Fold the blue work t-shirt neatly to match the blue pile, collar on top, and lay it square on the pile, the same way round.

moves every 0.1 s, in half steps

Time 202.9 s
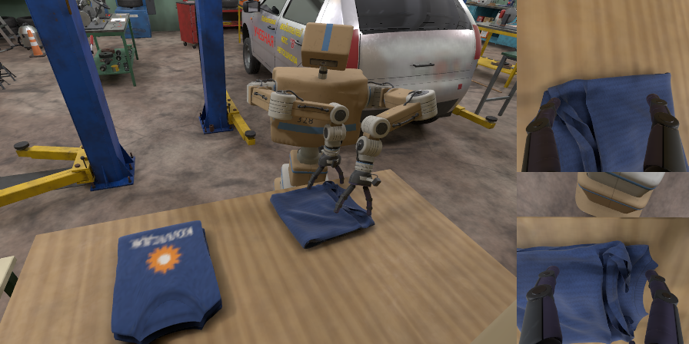C537 R576687483501600495596500527126t500425646i500574647e524605493 L592681437484587453408469474126t500575646i500426646e648600491

hold
hold
hold
hold
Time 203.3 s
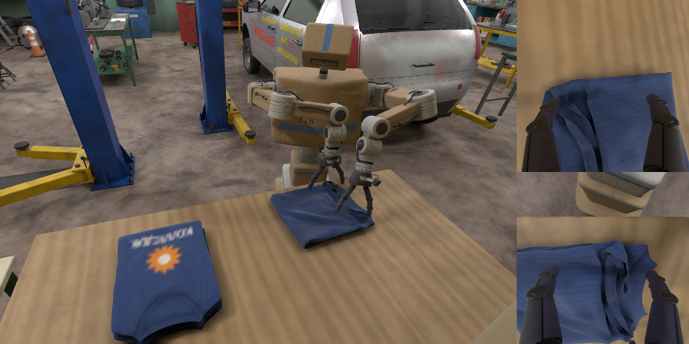C537 R576687483502600495596499527126t500425646i500574647e524605493 L591681437484587453408470474126t500575646i500426646e648600491

hold
hold
hold
R495494501t500505500i500495500 L500494504t500493500i500508500
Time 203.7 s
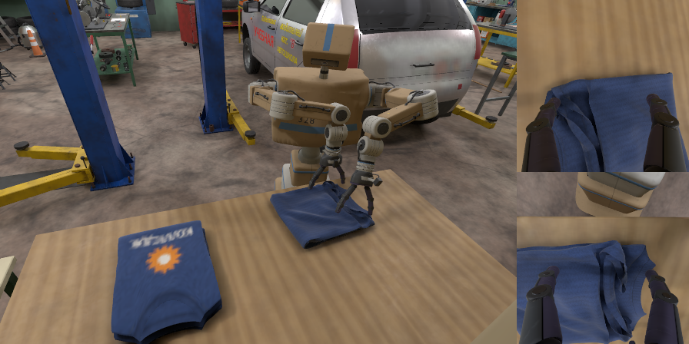C537 R576687483502600495596500527126t500425646i500574647e525605493 L592681437484587453408469474126t500575646i500426646e649600491

R493492500e491490499 L501492505t500487500i500513500
R491490499501500498500t500505500i500496500e487486499 L501488505501500498500i500512500
R488488500t500504500i500496500e484482500 L501488505503500499500t500491500i500511500
R487488499499500497500i500496500e482484499 L500488507503500499500t500494500i500512500
